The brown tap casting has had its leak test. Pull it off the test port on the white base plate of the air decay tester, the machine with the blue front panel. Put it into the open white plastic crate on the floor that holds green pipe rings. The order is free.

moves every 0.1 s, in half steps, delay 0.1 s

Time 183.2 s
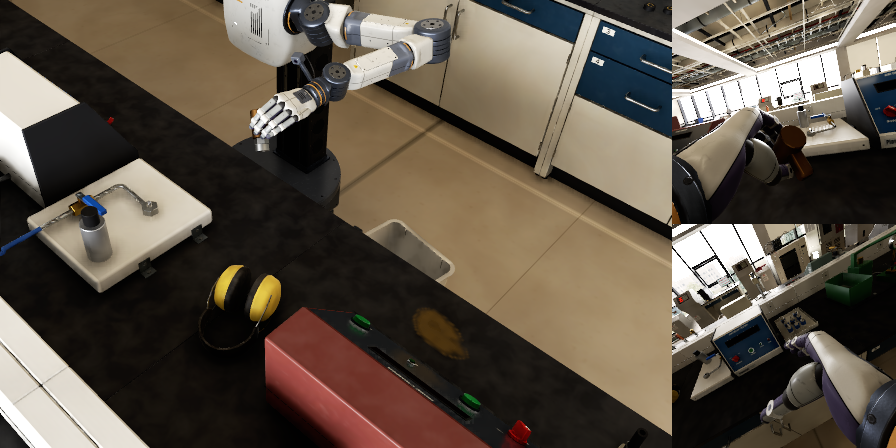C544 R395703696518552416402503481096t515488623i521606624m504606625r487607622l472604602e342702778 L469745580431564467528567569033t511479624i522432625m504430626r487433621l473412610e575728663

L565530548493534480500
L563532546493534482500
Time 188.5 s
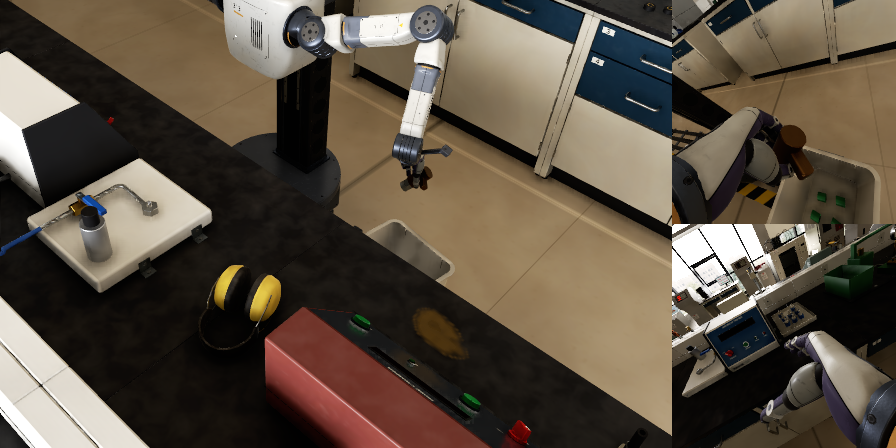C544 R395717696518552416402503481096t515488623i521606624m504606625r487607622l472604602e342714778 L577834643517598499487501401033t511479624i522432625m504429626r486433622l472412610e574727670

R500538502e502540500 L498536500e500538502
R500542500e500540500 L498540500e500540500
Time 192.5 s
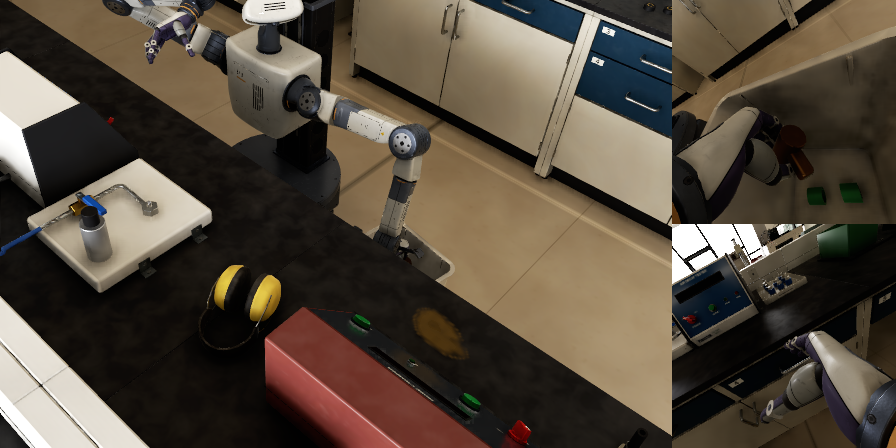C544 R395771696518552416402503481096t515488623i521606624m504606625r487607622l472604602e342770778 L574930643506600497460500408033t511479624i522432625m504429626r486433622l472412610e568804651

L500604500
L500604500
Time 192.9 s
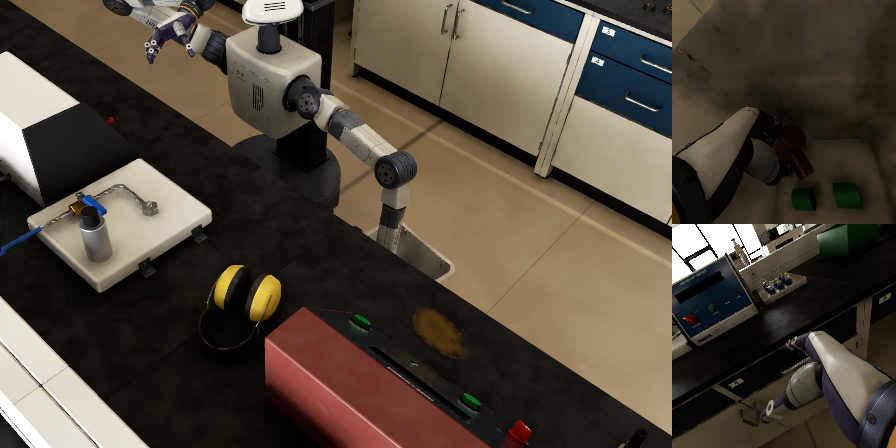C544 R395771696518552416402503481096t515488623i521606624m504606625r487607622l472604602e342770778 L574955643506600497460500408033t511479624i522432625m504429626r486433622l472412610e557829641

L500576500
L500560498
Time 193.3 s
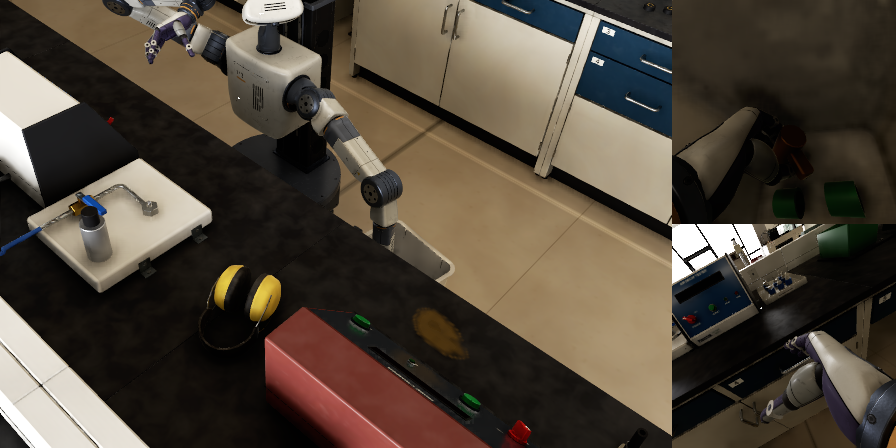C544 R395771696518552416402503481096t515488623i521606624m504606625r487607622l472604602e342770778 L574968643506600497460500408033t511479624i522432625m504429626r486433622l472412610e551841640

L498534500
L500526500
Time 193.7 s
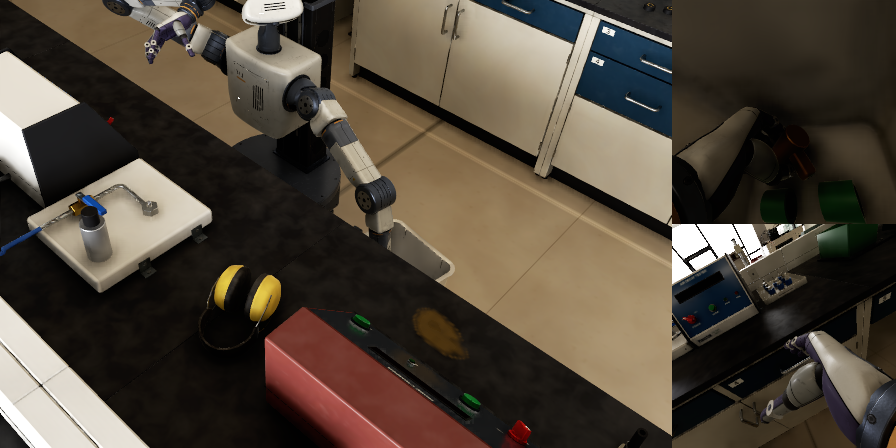C544 R395771696518551416402503481096t515488623i521606624m504606625r487607622l472604602e342770778 L575975643506600497460500408033t511479624i522432625m504429626r486432622l472412610e548849642

R502500500 L498520502
L500514500
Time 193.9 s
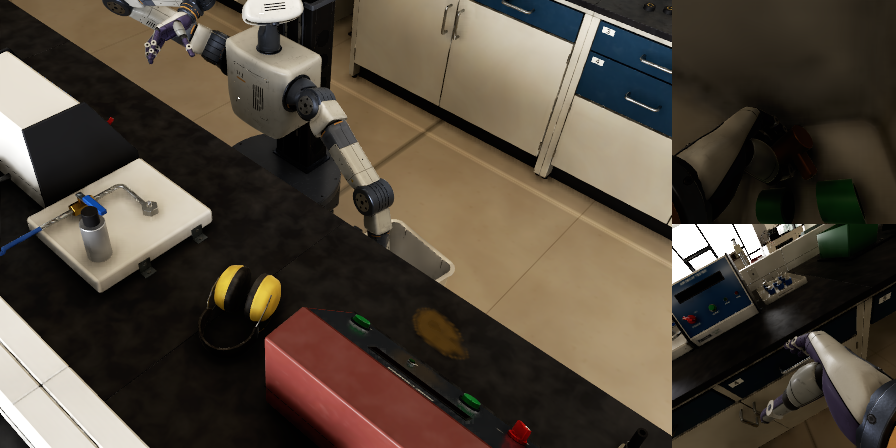C544 R395771696518552416402503481096t515488623i521606624m504606625r487607622l472604602e342770778 L574978643506600497460500408033t511479624i522432625m504430626r486432622l472412610e546852643

L502508500
L502504500t501485496m499504498r500503499
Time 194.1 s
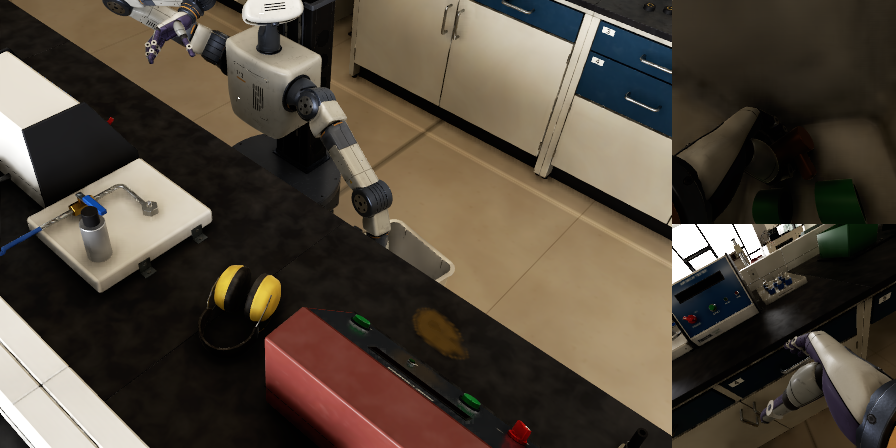C544 R395771696518552416402503481096t515488623i521606624m504606625r487607622l472604602e343769778 L574979643506600497460500408032t510478624i522432625m504430626r486432622l472412610e545854643

Lt502490498i500505499m499503499r501502499
hold
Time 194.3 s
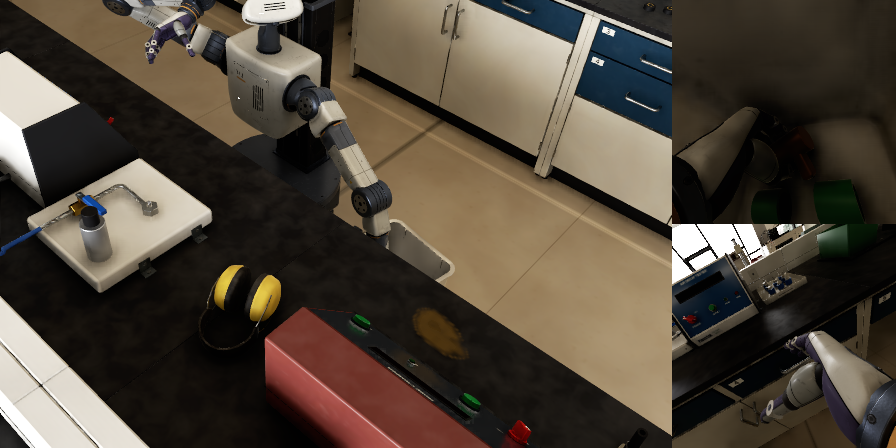C544 R395771696518551416402503481096t515488623i521606624m504606625r487607622l472604602e343769778 L574979643506600497460499408032t510478624i522432625m504430626r486433622l472412610e545855643

hold
L500502500t501495499i500503499m500502499r500501500l500499500
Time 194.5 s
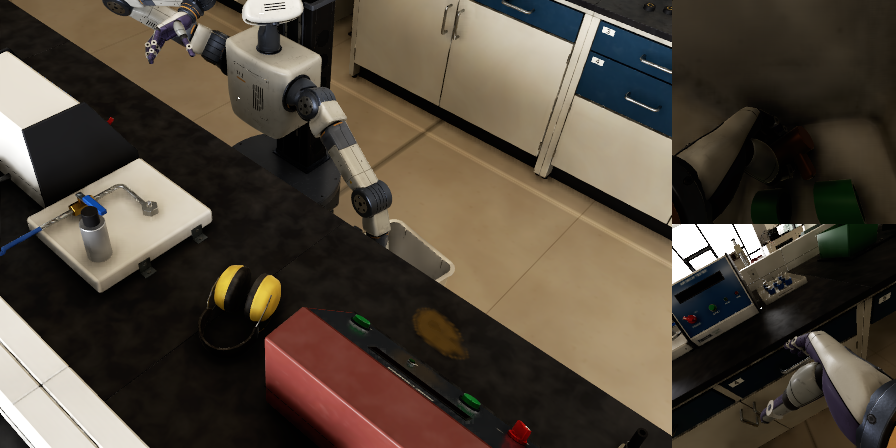C544 R395771696518552416402503481096t515488623i521606624m504606625r487607622l472604602e343769778 L574979643506600497460499408033t510478624i522431625m503430626r487432621l472412610e545855644

Lt499500500i499500500m500501500r499500500l499500500
Lt499502500i500498500m500498500r499498500l500498499
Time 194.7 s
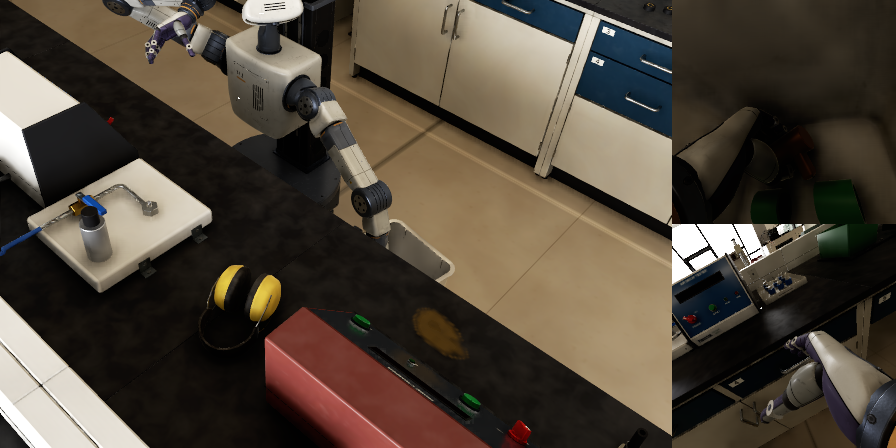C544 R395771696518552416402503481096t515488623i521606624m504606625r487607622l472604602e343770778 L574979643506600497460500408034t511479624i522431625m503430625r487432621l472412610e545855644

Lt499504500i500496500m500495500r500495500l500496499
Lt501509500i500489500m500489500r500488500l501494498
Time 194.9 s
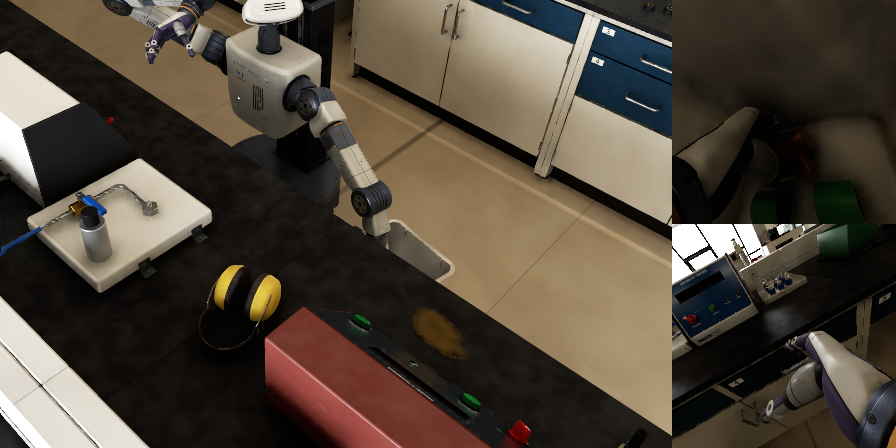C544 R395771696518552416402503481096t515488623i521606624m504606625r487607622l472604602e343770778 L574980643506600497460500408036t510480624i522430626m503429626r486431621l472411609e545855644

Lt503508501i499488500m501491500r501491500l501497499
Lt504504501i499493500m501495500r501492500
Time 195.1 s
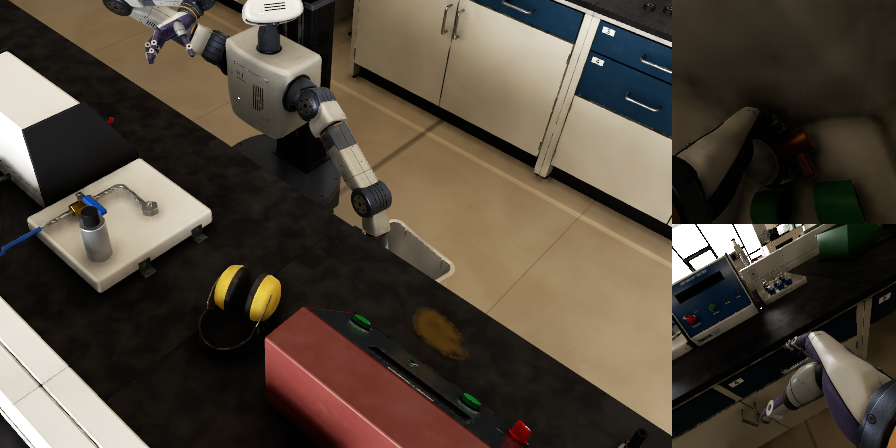C544 R395771696518552416402503481096t515488623i521606624m504606625r487607622l472604602e343770778 L574980643506600497460500408047t510485624i522424626m503422626r487425621l472407608e545855644

Ll500503501
L500490500t502499500l500505501
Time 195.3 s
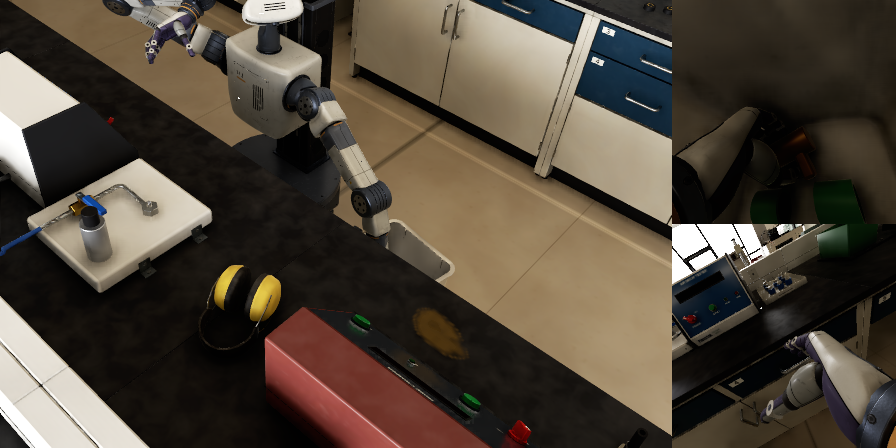C544 R395771696518552416402503481096t515488623i521606624m504606625r487607622l472604602e343770778 L574979643506600497460500408054t513488625i521419626m504419626r487421621l473407608e545855644

L500470500i500501500l500507501
L500450500t501500500l499504500
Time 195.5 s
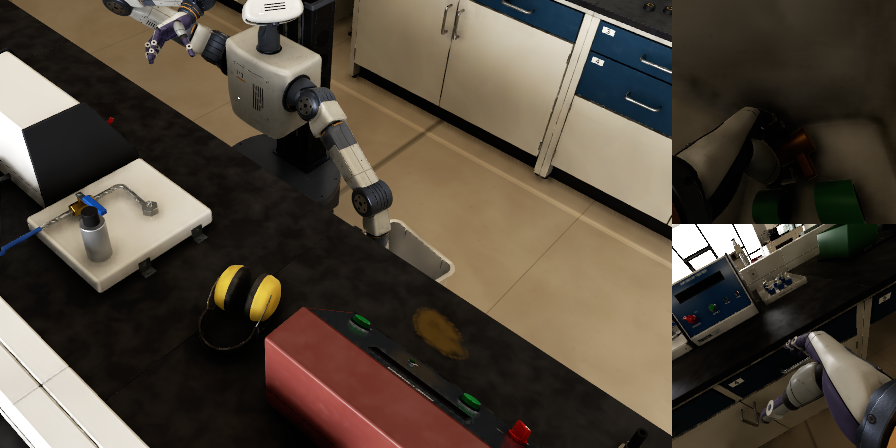C544 R395771696518552416402503481096t515488623i521606624m504606625r487607622l472604602e343770778 L574978643506600497460500408053t514487625i521419626m504419626r488419621l472411609e545854643

L500432498t501500500l500504500
L498416500l500503500
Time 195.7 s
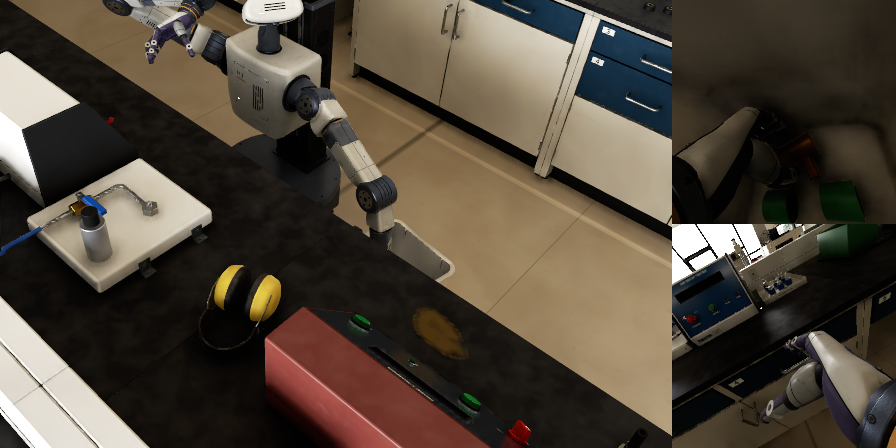C544 R395771696518552416402503481096t515488623i521606624m504606625r487607622l472604602e343769778 L574972643506600497460500408053t514487624i521420626m504419626r488419621l472414609e548848641

L500402500
L500394500
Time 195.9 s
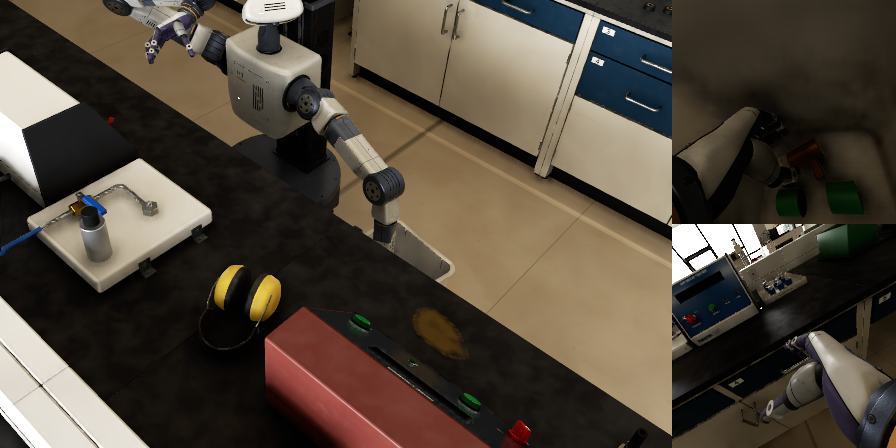C544 R395771696518552416402503481096t515488623i521606624m504606625r487607622l472604602e343769778 L574962643506600497460500408052t515487625i521420626m504419626r488419621l472416609e552838640

L500394500
L500392500
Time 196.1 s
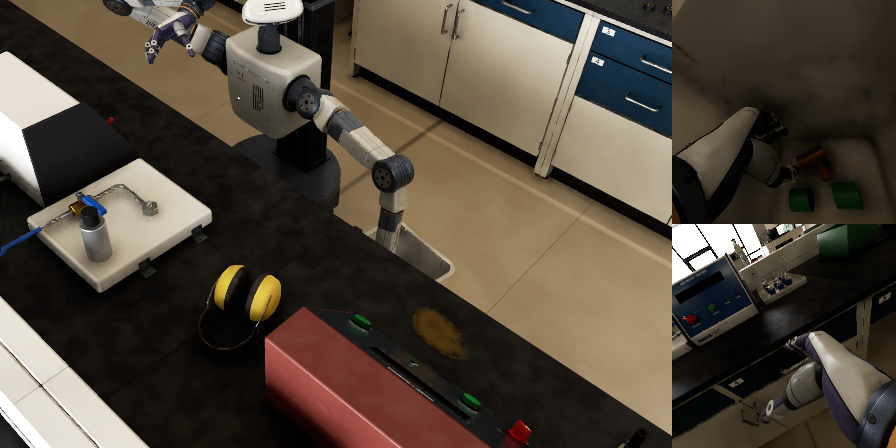C544 R395771696518551416402503481096t515488623i521606624m504606625r487607622l472604602e343769778 L574948643506600497460499408052t515487625i521420626m504419626r488419621l472417609e561822642

L500390500
L500390500
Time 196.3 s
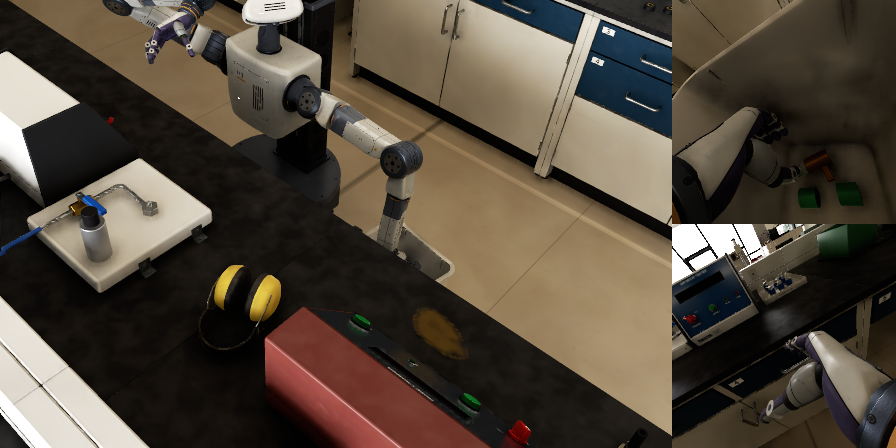C544 R395771696518552416402503481096t515488623i521606624m504606625r487607622l472604602e343769778 L574939643506600497460499408052t515487625i521420626m504419626r488419621l472417609e563816645

L500392498e536420556
L500392498e532426562
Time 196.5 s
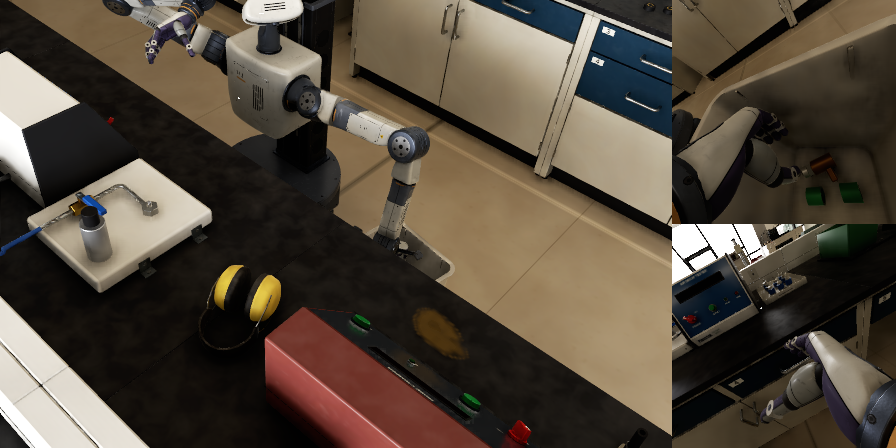C544 R395771696518551416402503481096t515488623i521606624m504606625r487607622l472604602e343769778 L574927643506600497460499408052t515487625i521420626m504419626r488419621l472417609e568807650

L500392498e526430562
L502392500e518432561
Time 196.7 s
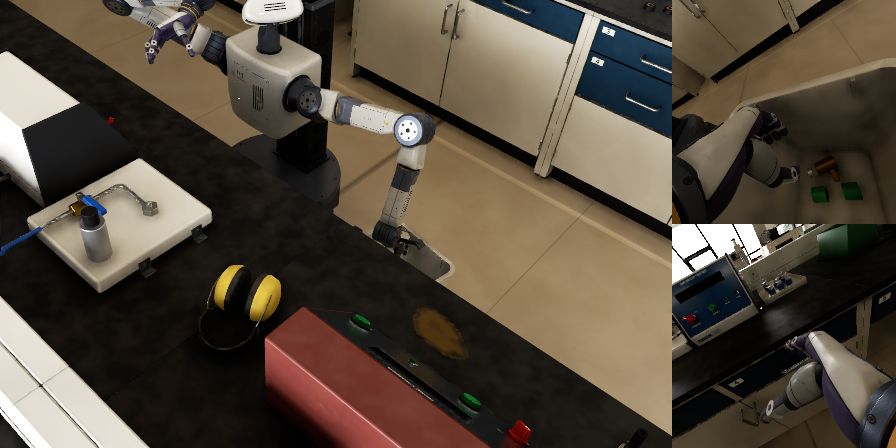C544 R395771696518552416402503481096t515488623i521606624m504606625r487607622l472604602e343770778 L574915643506600497460499408052t515487625i521420626m504419626r488419621l472417609e571798657

L502392500e512436559
L502396500e508442560
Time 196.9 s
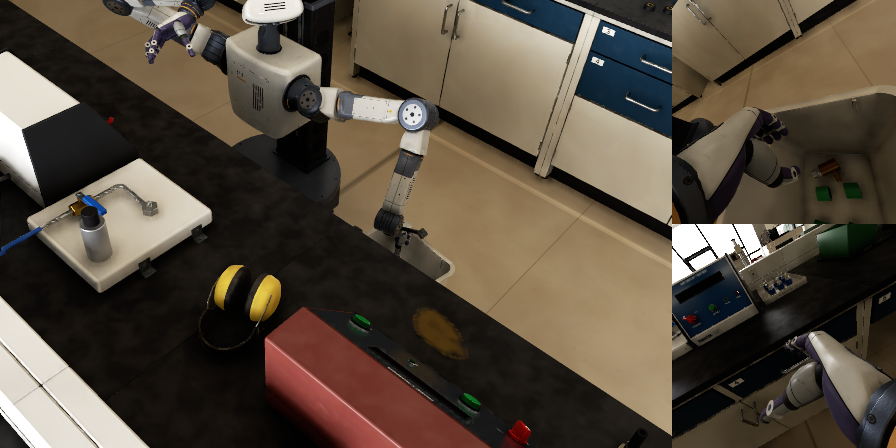C544 R395771696518552416402503481096t515488623i521606624m504606625r487607622l472604602e343769778 L574903643506600496460499408052t515487625i521420626m504419626r488419621l472417609e574791663

L500402498e504448554
L500418498e501460544
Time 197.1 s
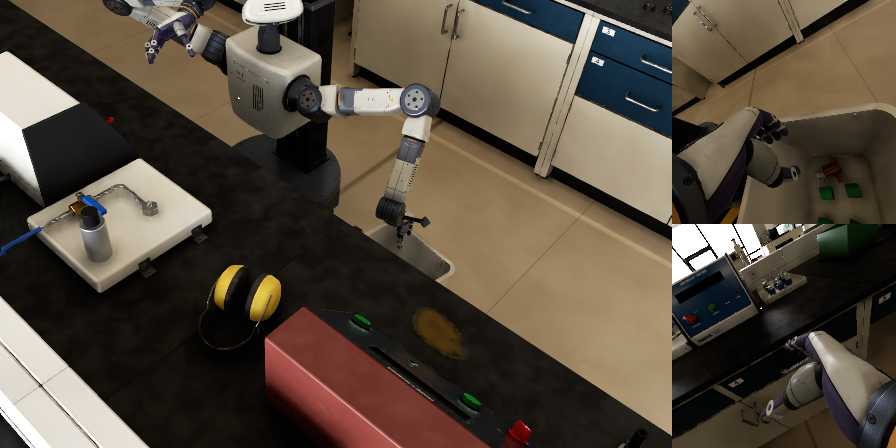C544 R395771696518552416402503481096t515488623i521606624m504606625r487607622l472604602e343769778 L574892643506600496460499408052t515487625i521420626m504419626r488419621l472417609e575784670

L500434498
L500456498
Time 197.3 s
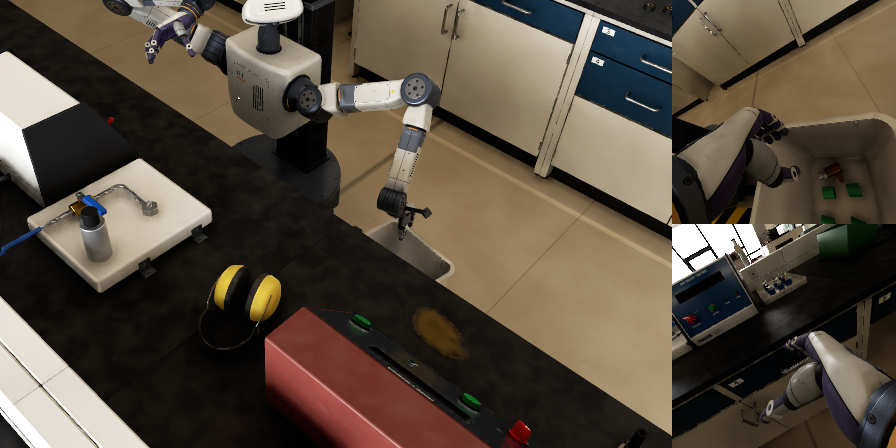C544 R395771696518551416402503481096t515488623i521606624m504606625r487607622l472604602e343769778 L574882643506600497460499408052t515487625i521420626m504419626r488419621l472417609e575778677

L500480500
hold
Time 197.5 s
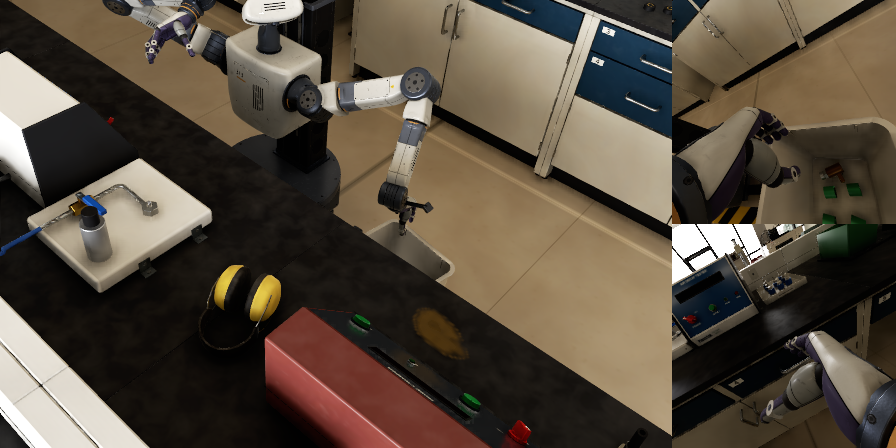C544 R395771696518551416402503481096t515488623i521606624m504606625r487607622l472604602e343769778 L574880643506600497460499408052t515487625i521420626m504419626r488419621l472417609e574777678

R500500500
hold
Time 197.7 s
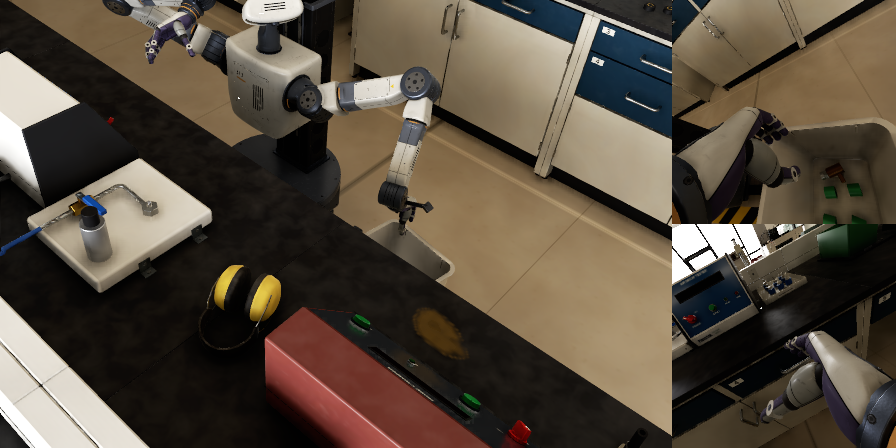C544 R395771696518552416402503481096t515488623i521606624m504606625r487607622l472604602e343769778 L574880643506600497460500408052t515487625i521420626m504419626r488419621l472417609e574777678

hold
hold
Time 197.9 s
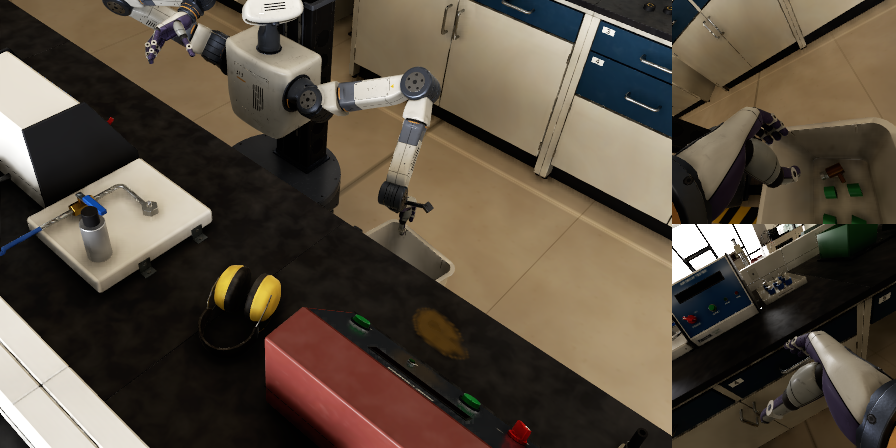C544 R395771696518552416402503481096t515488623i521606624m504606625r487607622l472604602e342769778 L574880643506600497460500408052t515487625i521420626m504419626r488419621l472417609e574777678

hold
hold
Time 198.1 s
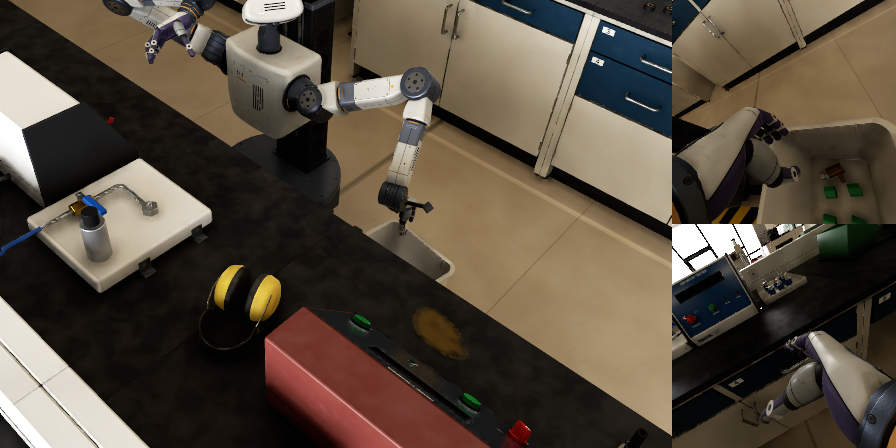C544 R395771696518552416402503481096t515488623i521606624m504606625r487607622l472604602e342769778 L574880643506600497460500408052t515487625i521420626m504419626r488419621l472417609e574777678

hold
hold
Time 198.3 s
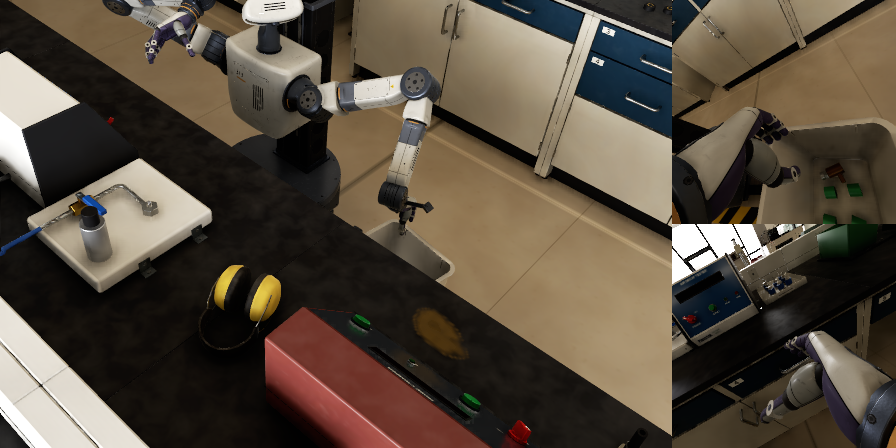C544 R395771696518552416402503481096t515488623i521606624m504606625r487607622l472604602e342769778 L574880643506600497460500408052t515487625i521420626m504419626r488419621l472417609e574777678

done
